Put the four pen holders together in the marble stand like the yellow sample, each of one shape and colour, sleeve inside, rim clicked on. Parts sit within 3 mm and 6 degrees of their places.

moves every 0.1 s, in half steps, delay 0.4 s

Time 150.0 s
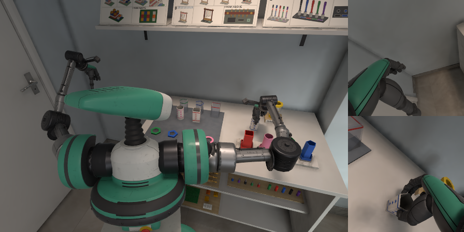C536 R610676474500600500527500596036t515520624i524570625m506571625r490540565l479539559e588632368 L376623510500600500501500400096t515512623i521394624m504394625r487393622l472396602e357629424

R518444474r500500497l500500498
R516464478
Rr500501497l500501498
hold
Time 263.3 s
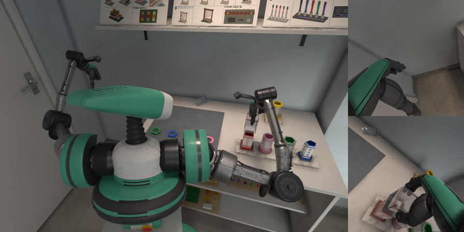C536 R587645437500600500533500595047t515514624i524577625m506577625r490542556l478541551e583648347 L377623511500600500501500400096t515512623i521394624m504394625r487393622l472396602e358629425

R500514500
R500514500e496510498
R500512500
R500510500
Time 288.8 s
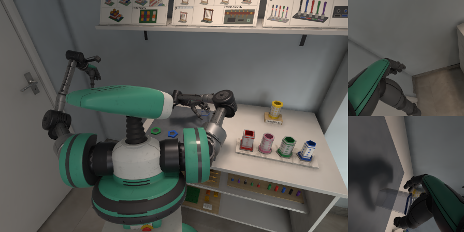C536 R539676494562566458557500582072t515503624i524590626m506590625r490539563l478539557e550619434 L377623512500600500501500400096t515512623i521394624m504394625r487393622l472396602e358629425

R500460497510496520500t500505500i500496500m500496500e528466474
R503476498516494528500t500501500i500499500m500499500e543474468
R506490495517494532500t500506500i500498500m500497500r500501499l500500499
R505492496518494534500t500501500i500498500m500499500r500501500l500499500
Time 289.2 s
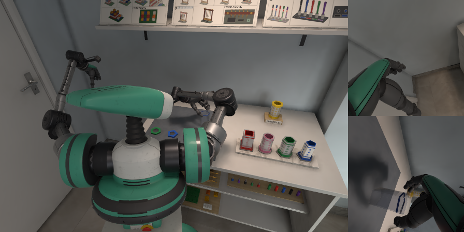C536 R538669494561567458556500583068t515505624i524589626m506588625r490540565l479539559e550616433 L377623512500600500501500400096t515512623i521394624m504394625r487393622l472396602e358629425

R505490496518492534500t500503500m500498500
R505490494518492534500t500499500m499500500r500500501l500500501
R505490494517492532500m500501500
R506492495517492532500m500501500
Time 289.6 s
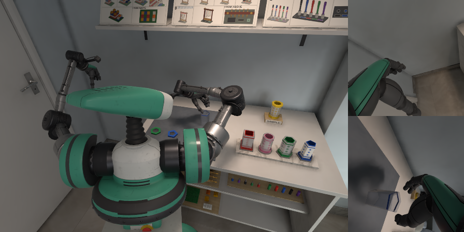C536 R538665494552578466553501585061t515509624i524586626m506585625r490540566l479539559e558611427 L377623511500600500501500400096t515512623i521394624m504394625r487393622l472396602e358629425

R506494495516494535500
R506496495515494534500
R506496495515494526500
R505496496513496520500
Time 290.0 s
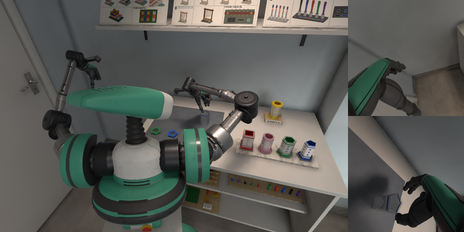C536 R538663493530594482547502588057t515511624i524584626m506583625r490540566l478539560e569614417 L377623511500600500501500400096t515512623i521394624m504394625r487393622l472396602e358629425

R503502498508496517500
R502506496505498514500
R500506497503498508500
hold
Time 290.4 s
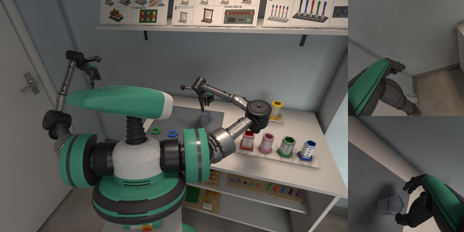C536 R538663493509599495542501591058t515511624i524584626m506584625r490540566l478539560e578618407 L377623511500600500501500400096t515512623i521394624m504394625r487393622l472396602e358629425

R500500500
hold
hold
hold
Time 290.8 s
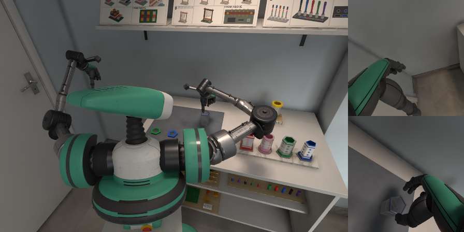C536 R539663493500600500541500591058t515511624i524584626m506584625r490540566l478539560e581621403 L377623512500600500501500400096t515512623i521394624m504394625r487393622l472396602e358629425

R502506499500496500500
R500512497500490500500
R500520497500488500500
R500524497500490500500
R500532500501494502500
R500538500
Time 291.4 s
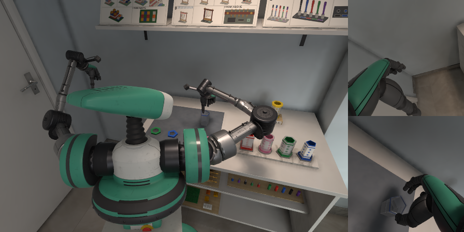C536 R539664493500600500539501592058t515511624i524584626m506584625r490540566l478539560e581621402 L377623511500600500501500400096t515512623i521394624m504394625r487393622l472396602e358629425

R500536500
R499532498
R499518498
hold
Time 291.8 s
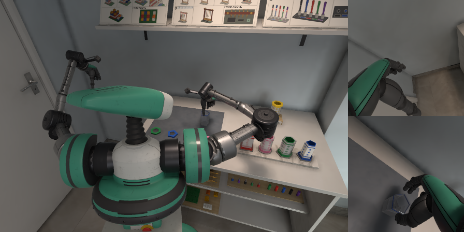C536 R539669493500600499533501594058t515511624i524584626m506584625r490540566l478539560e582623401 L377623511500600500501500400096t515512623i521394624m504394625r487393622l472396602e358629425

hold
Rt500503500i500497500m500497500
Rt500505500i500492500m500492500
Ri500490500m500493500
